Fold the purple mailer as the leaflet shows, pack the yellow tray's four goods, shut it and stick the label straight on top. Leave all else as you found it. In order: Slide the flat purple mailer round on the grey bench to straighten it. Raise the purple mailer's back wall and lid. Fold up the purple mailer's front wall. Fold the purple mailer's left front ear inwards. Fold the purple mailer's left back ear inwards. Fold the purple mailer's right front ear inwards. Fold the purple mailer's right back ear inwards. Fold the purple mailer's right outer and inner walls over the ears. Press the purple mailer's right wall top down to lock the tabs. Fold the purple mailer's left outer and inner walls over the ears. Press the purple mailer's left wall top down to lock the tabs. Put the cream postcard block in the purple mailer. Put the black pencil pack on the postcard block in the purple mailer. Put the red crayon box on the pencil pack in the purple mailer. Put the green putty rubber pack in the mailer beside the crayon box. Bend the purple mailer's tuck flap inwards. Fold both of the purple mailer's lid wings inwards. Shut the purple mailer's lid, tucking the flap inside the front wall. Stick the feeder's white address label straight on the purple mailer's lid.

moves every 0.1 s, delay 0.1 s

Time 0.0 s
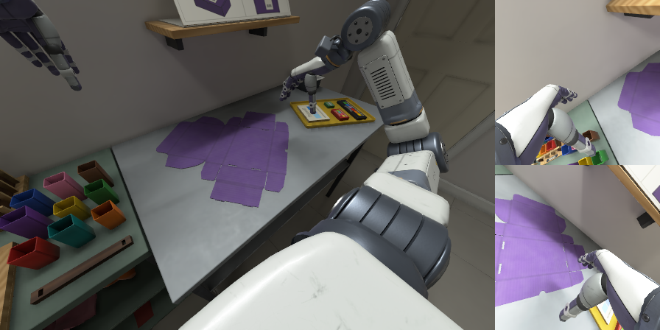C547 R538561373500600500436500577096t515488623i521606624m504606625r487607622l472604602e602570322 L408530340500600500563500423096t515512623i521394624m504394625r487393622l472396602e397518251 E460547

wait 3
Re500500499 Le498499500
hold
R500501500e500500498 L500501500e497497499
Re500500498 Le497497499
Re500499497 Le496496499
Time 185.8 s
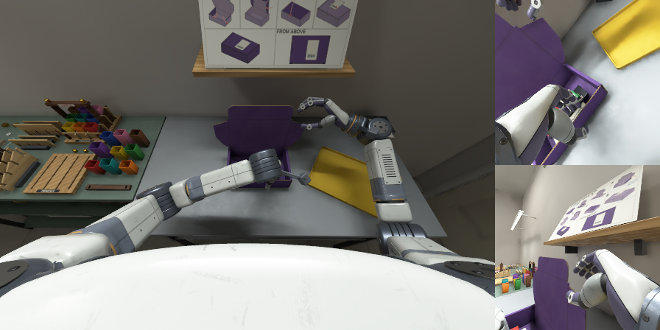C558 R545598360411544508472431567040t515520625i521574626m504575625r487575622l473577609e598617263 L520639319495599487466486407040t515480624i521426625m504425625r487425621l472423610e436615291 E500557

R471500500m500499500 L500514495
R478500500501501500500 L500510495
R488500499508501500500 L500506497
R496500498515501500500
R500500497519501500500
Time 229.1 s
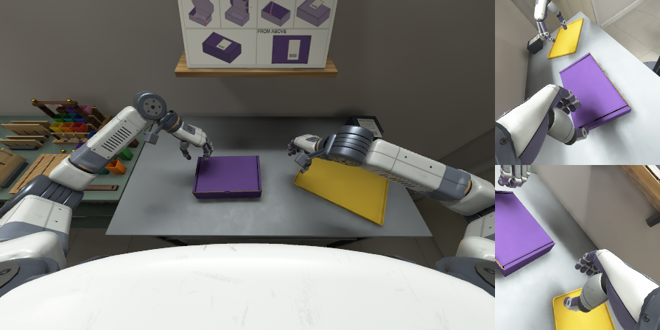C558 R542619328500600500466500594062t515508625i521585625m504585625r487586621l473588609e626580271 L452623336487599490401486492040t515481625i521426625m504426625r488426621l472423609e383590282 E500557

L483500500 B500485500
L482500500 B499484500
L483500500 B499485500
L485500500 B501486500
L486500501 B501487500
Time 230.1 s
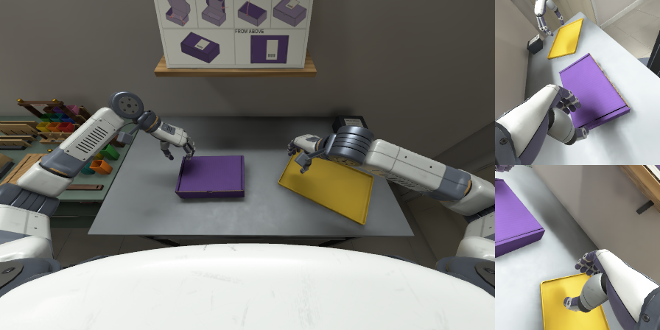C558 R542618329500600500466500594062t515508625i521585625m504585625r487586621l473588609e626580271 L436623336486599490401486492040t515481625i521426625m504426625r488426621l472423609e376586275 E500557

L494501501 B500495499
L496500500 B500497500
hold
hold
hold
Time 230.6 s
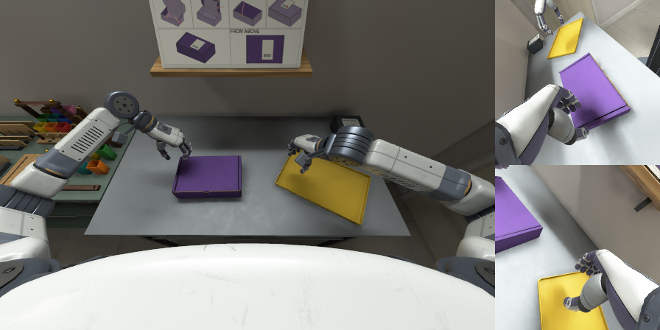C558 R542619328500600500466500594062t515508625i521585625m504585625r487586621l473588609e626580271 L433623336486599490401486492040t515481625i521426625m504426625r488426621l472423609e375586274 E500557

hold
hold
R513500502504502501500t500506500i500493500m500493500r500492500l500493500
R527501504508504501500t500510500i500488500m500488500r500488500l500489500
R540502506512506502500t500510500i500488500m500488500r500488500l499490500
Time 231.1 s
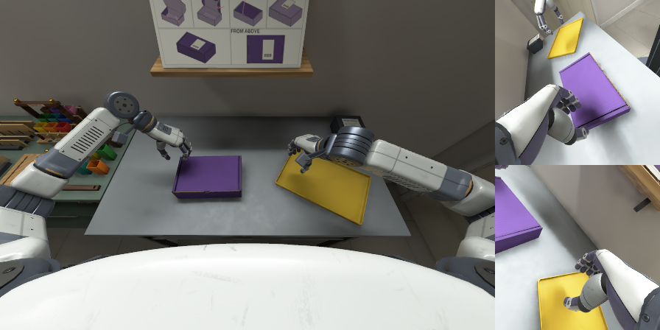C558 R543619329499600502467498594059t515509625i521583625m504584625r487584621l473586610e627579269 L433623336486599490401486492040t515481625i521426625m504426625r488426621l472423609e375586274 E500557

R547502507515507502500t500510500i500495500m500493500r500495500l499491500
R550502508516507502500t500503500i500495500m500495500r500495500l500496500
R550503509516507502500t500504500l500497500
R549503509515507502500t500503499i500498500m500499500
R549503508515507502500t501514497i500493499m500497499
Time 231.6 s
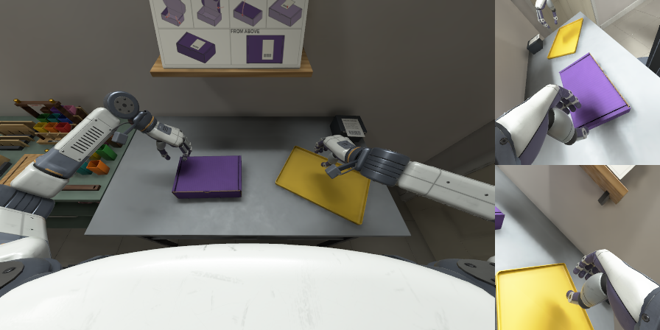C558 R567620334498596527479473594035t515521625i521570626m504570625r487571621l473573610e638563247 L433623336486599490401486492040t515481625i521426625m504426625r488426621l472423609e375586274 E500557

R550503508516507502500t500506499i500497500m500498500
R548504508516507502500t500510498i500494499m500496499
R548503509515507503500t499494501i500503500m500501500
R549503509515507503500
R549503509516507502500m500502501
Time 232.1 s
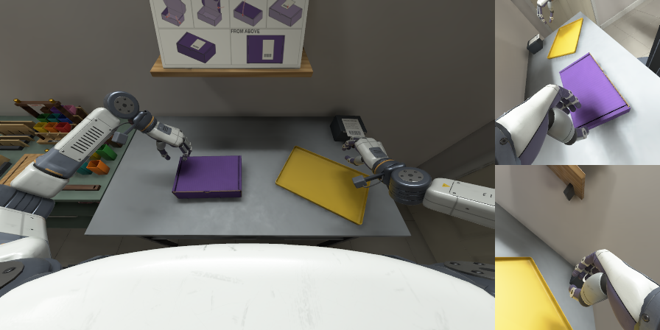C558 R592621339499585552492448585020t515531623i521565625m504567625r487570621l472573610e640549238 L433623336486599490401486492040t515481625i521426625m504426625r488426621l472423609e375586274 E500557

R547504510517507502500
R543509516517507502500
R536515523518505502500
R523521531517503501500
R512525536515502500500
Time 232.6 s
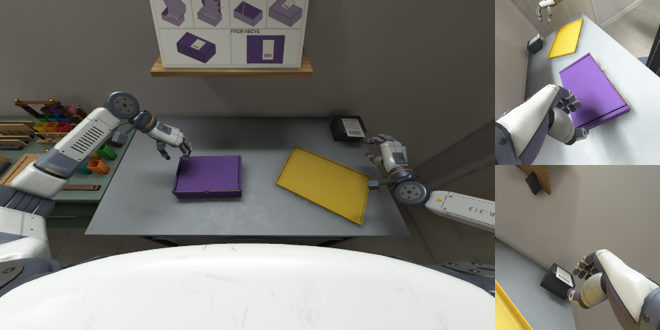C558 R616624347504566575503425566030t515524624i521569625m504569625r487570621l472572610e639556240 L433623336486599490401486492040t515481625i521426625m504426625r488426621l472423609e375586274 E500557

R505523533513501500500e487549521
R502517524509501499500
R500508514505501499500
hold
hold
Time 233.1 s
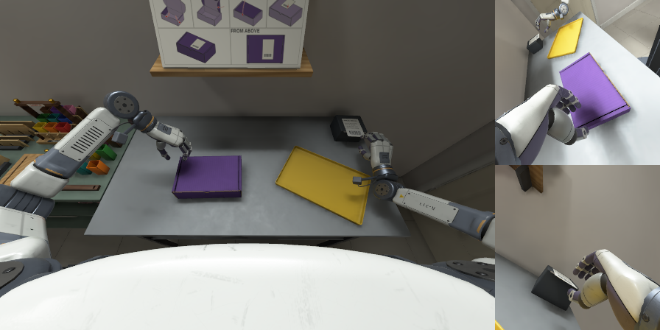C558 R620633361505550586503414550030t515524624i521569625m504569625r487570621l472572610e634577248 L433623336486599490401486492040t515481625i521426625m504426625r488426621l472423609e375586274 E500557

hold
hold
R500504510
R501508519
R501508524
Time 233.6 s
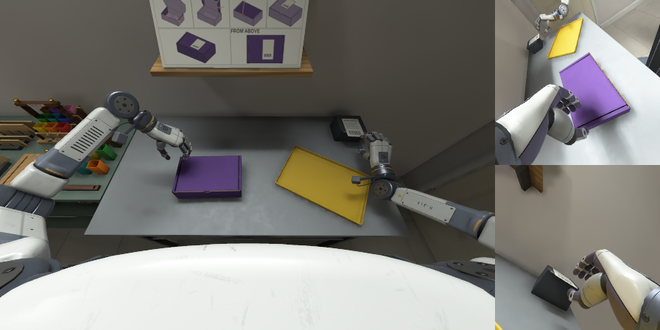C558 R620634363506550586503414550030t515524624i521569625m504569625r487570621l472572610e633578250 L433623336486599490401486492040t515481625i521426625m504426625r488426621l472423609e375586274 E500557

R501506523
R501503521
R501501518
R501500511
hold
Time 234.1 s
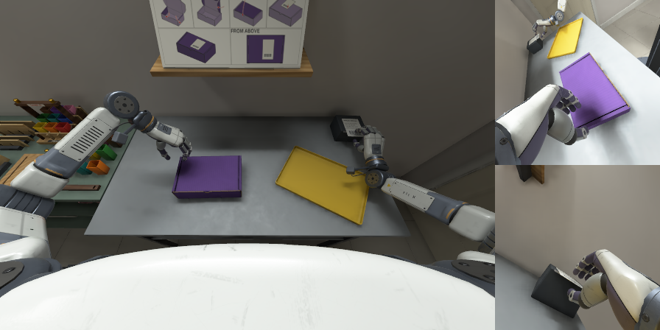C558 R620637374506550586503414550030t515524624i521569625m504569625r487570621l472572610e629585256 L433623336486599490401486492040t515481625i521426625m504426625r488426621l472423609e375586274 E500557

hold
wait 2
Rt500504500i500496500m500495500r500496500l500495500
hold
Rt500504500i500496500m500494499r500496500l500495500
Rt500504500i500496500m500494499r500496500l500494500
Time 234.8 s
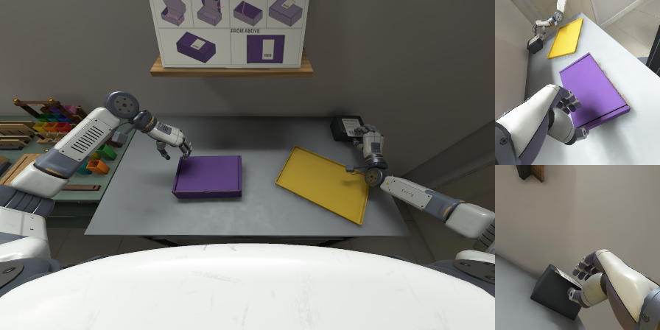C558 R620637375506550586503413550024t515527624i521566625m504566626r487567621l472569610e629586257 L433623336486599490401486492040t515481625i521426625m504426625r488426621l472423609e375586274 E500557

Ri500496500m500495500r500496500l500494500
Rt500503500i500496500m500496500r500496500l500494500
Rt500503500i500496500m500496500r500496500l500494500
Rt500503500i500496500m500495500r500495500l500494500
Rt500504500i500496500r500495500l500494500
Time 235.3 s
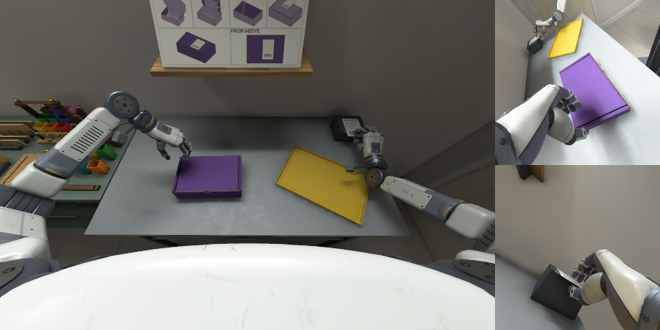C558 R620637375506550586503414550013t515532624i521560625m504558625r487561621l472560610e629586257 L433623336486599490401486492040t515481625i521426625m504426625r488426621l472423609e375586274 E500557

Rt500504500i500495500m500496500r500495500l500495499
Rt500504500i500495500m500495500r500495500
Rt500504500i500495500r500495500
Rt500504500i500496500m499500500r500496500
Rt501507498i500497499m500498499r500494500l500497500
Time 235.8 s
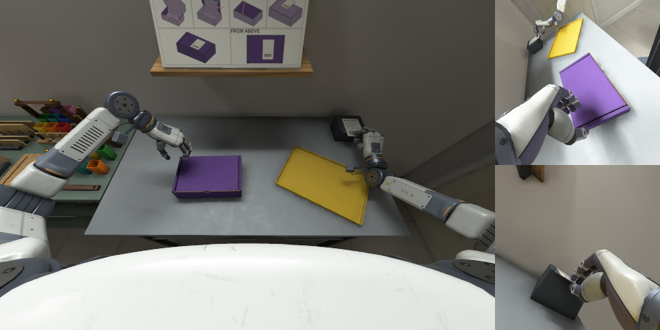C558 R620636375506550586503413550002t515536624i521553625m504552626r487554621l472553609e629586257 L433623336486599490401486492040t515481625i521426625m504426625r488426621l472423609e375586274 E500557

Rt501514495i499494497m500496498
Rt502520491i499490495m501493496
Rt502519492r501496498
Rt502519492i500490496m501492496r502495498l500499500
hold
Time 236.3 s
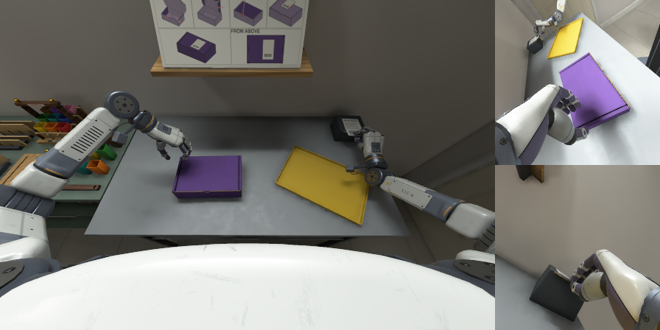C558 R620636375506550587503413550000t515539623i521551625m504552625r487550622l472550609e629586257 L433623336486599490401486492040t515481625i521426625m504426625r488426621l472423609e375586274 E500557

R500502500t502518493i499490496
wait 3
R500501500
hold
hold
R500501500
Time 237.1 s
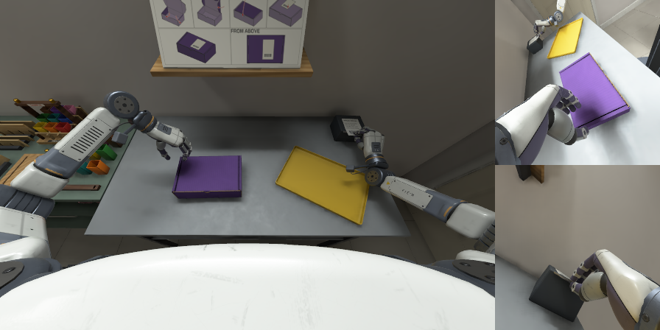C558 R621636375506550587503413550000t516539624i521551625m504552625r488550622l472549609e629586257 L433623336486599490401486492040t515481625i521426625m504426625r488426621l472423609e375586274 E500557

R500496500
R500490499
R499484497
R499479493
R500475489
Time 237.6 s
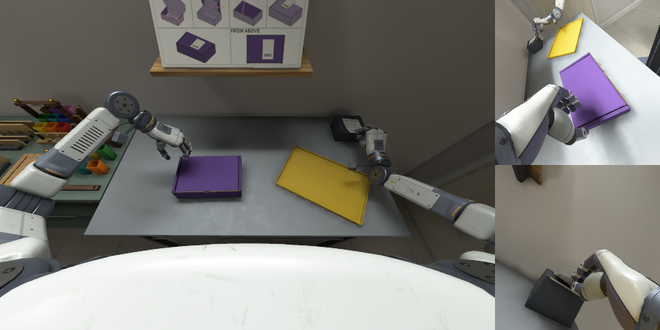C558 R620631374506550586503414550000t516541623i521551625m504550625r488547621l472549609e630583255 L433623336486599490401486492040t515481625i521426625m504426625r488426621l472423609e375586274 E500557

R500472485
R499469478
R498467471500499500500
R498470465
R497477461
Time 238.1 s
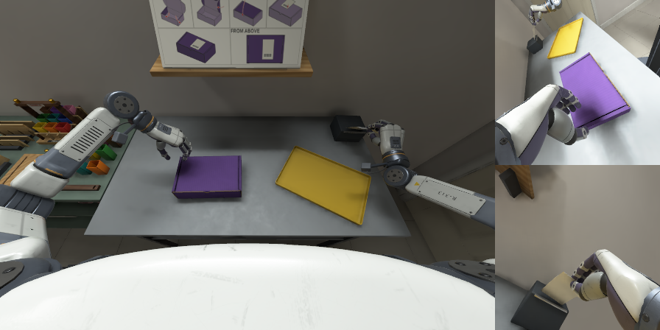C558 R620616363505550586503414550000t516541623i521551625m504551625r489545620l472549609e637569246 L433623336486599490401486492040t515481625i521426625m504426625r488426621l472423609e375586274 E500557

R497486459
R498491459
R498495465
R499497474
R499499486
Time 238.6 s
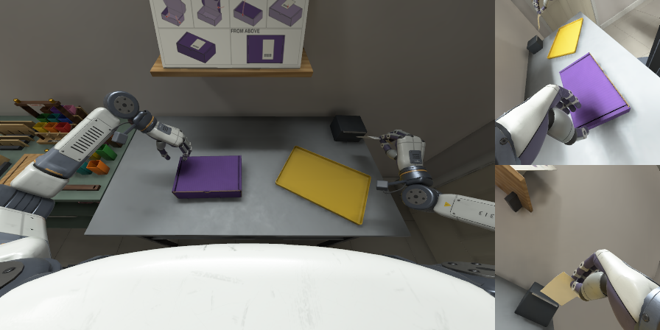C558 R618609343505550586503414550000t516541623i521551625m504551625r489545620l472549609e640550238 L433623336486599490401486492040t515481625i521426625m504426625r488426621l472423609e375586274 E500557

hold
hold
hold
hold
R487500499
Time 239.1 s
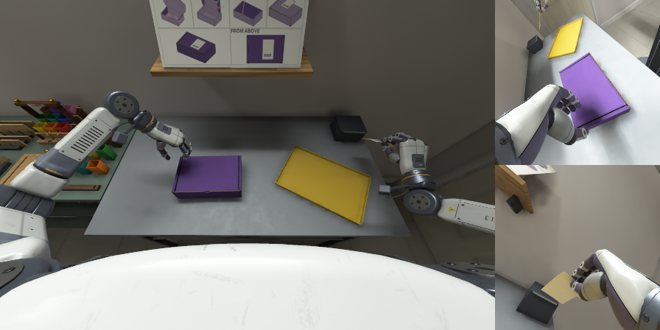C558 R618609341505550586503414550000t516541623i521551625m504551625r489545620l472549609e640547237 L433623336486599490401486492040t515481625i521426625m504426625r488426621l472423609e375586274 E500557

R473500499 L500501500
R460499498500499500500t500516493m500494497
R454498498 L500501501
R451498498500499499500
R450499498 L501501500
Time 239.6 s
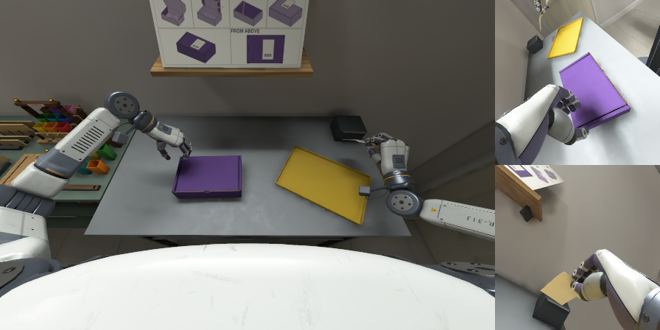C558 R601609340505550586502414550000t515541623i521551625m504551625r489545620l472549609e640552239 L433623336486599490401486492040t515481625i521426625m504426625r488426621l472423609e375586274 E500557

R450499498500498500500 L501501500
R450499498500498500500
R451498498e492534514 L500501501500499500500
R449498498500499499500
R449498498 L501501500
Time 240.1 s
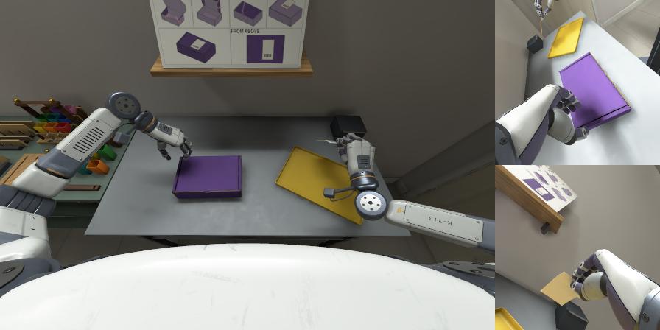C558 R575608339504550586501414550000t515541623i521551625m504551625r489545620l472549609e637568244 L434624337486599490401485491040t515481625i521426625m504426625r488426621l472423609e375586274 E500557

R451499497500499500500 L501501500
R451499497500498500500
R451500497e475542520 L500501500
R450501496500498499500e470541521 L500501501
R448502495e465542520 L500501501
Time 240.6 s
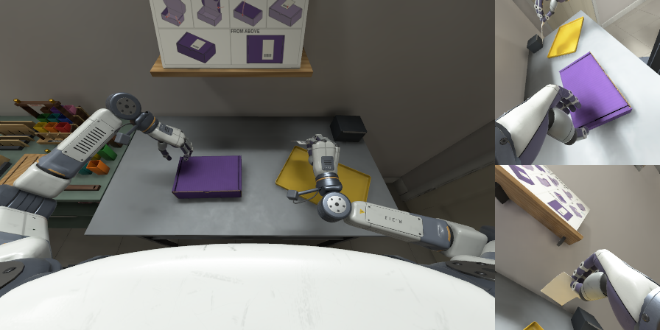C558 R549608338502551586499414551000t515541623i521551625m504551625r489545620l472549609e627591253 L434624337486599490401485491040t515481625i521426625m504426625r488426621l472423609e375586274 E500557

R447503494499499499500e460542519
R447503493499498499500e456539517 L501501500
R447504492e455536515
R447505491e452533513
R447506490500499499500e450529511 L500501500
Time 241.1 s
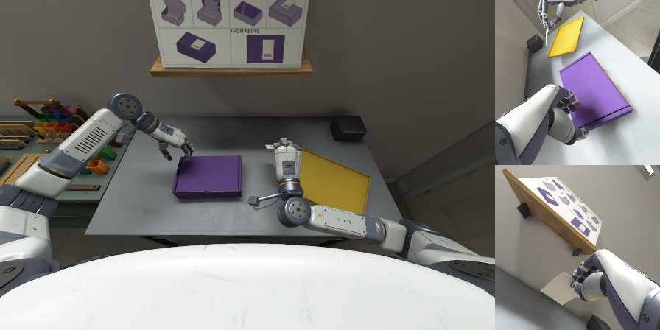C558 R521609335501551586496414551000t515541623i521551625m504551625r489545620l472549609e606612262 L434625337486599490401485491040t515481625i521426625m504426625r488426621l472423609e376586274 E500557

R447506490500498499500e451524509
R447506491499498499500e450521507 L500501500500499500500
R447505491499498499500e450518506
R446506490e449514504 L500501501
R447506490500498500500e450511503
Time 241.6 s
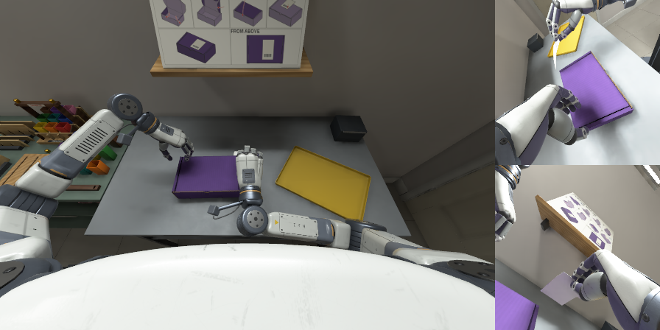C558 R493612330500552585493415552000t515541623i521551625m504551625r489545620l472549609e579624267 L434625337486599490402485490040t515481625i521426625m504426625r488426621l472423609e376587274 E500557

R447506491e451508501
R450505491499498499500e454505500
R459504493499498499500e463502500 L501500500
R472503495 L501501500
R485501497
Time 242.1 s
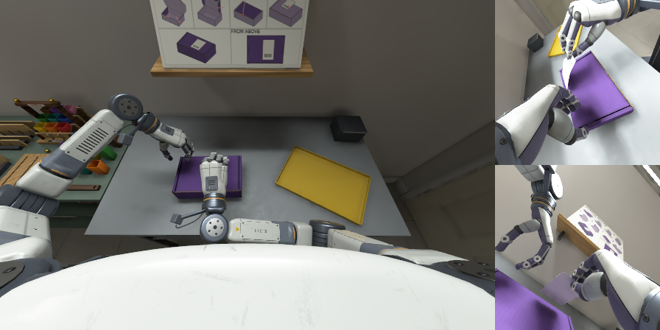C558 R470615326499552585491415552000t515541623i521551625m504551625r489545620l472549609e555628268 L435625337486599490402485490040t515481625i521426625m504426625r488426621l472423609e376587275 E500557

R495500499
hold
hold
R500509500 L502501500
R500516499 L504502500
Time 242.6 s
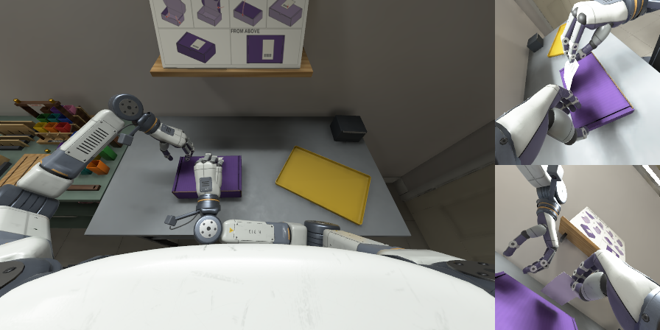C558 R466615325498552585491415552000t515541623i521551625m504551625r489545620l472549609e551628268 L435625337486599490402485490040t515481625i521426625m504426625r488426621l472423609e376587275 E500557

R500519495t500515494 L506503499
R500517491 L507503499
R500517489 L507504499
R500518489 L508504499
R501518490 L507503499
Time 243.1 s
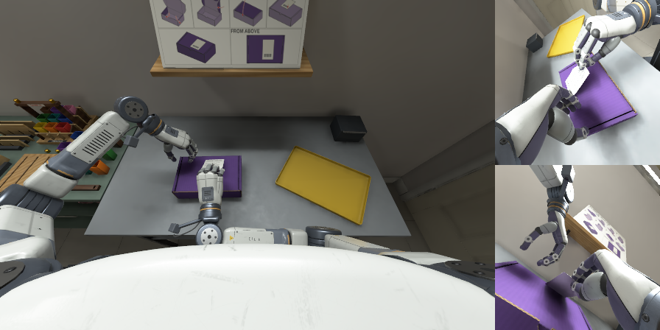C558 R466625321498552585491415552000t515541623i521551625m504551625r489545620l472549609e553630264 L438627337486599490402485490040t515481625i521426625m504426625r488426621l472423609e377588275 E500557

R501518491e502501496 L506502500
R500518493 L505502500
R500516495 L504502500
R500511497
hold
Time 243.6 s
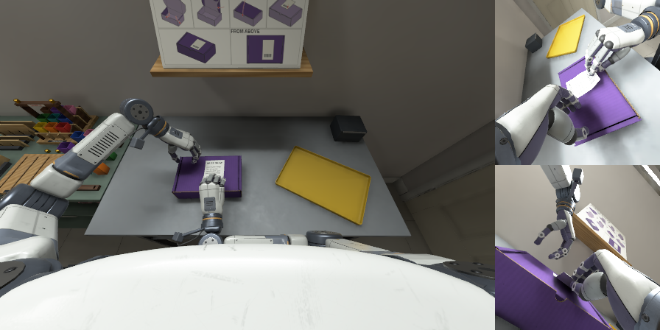C558 R466634317498552585491415552000t515541623i521551625m504551625r488546621l472549609e553631261 L441629337486599490402485490040t515481625i521426625m504426625r488426621l472423609e378589276 E500557

R500501500
hold
L500500500
L507500500
L519501499
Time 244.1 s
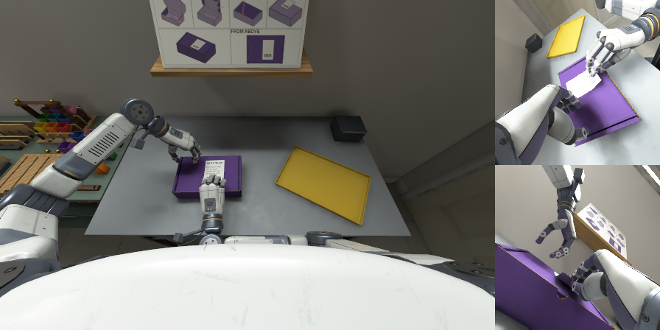C558 R466634317498552585491415552000t515541623i521551625m504550625r488547621l472549609e553631261 L441628337486599490402485490040t515481625i521426625m504426625r488426621l472423609e378589276 E500557

L529501499
L533502499
L530502500
Rt499515494r500498498 L522502500
L515503500
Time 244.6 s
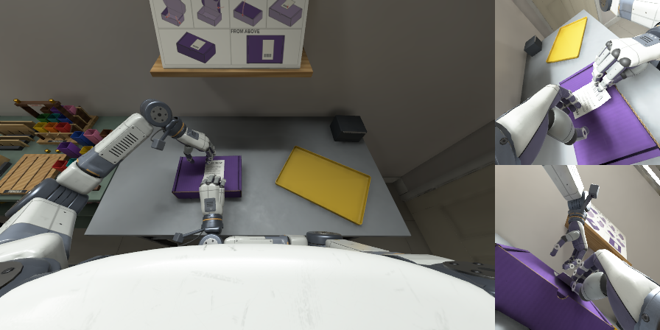C558 R466634317498552585491415552000t515541623i521551625m504550625r488547621l472549609e553631261 L455629336486599490402485490040t515481625i521426625m504426625r488426621l472423609e385593281 E500557

L512504500
L509506500
L504508500
L501511500
L500513500
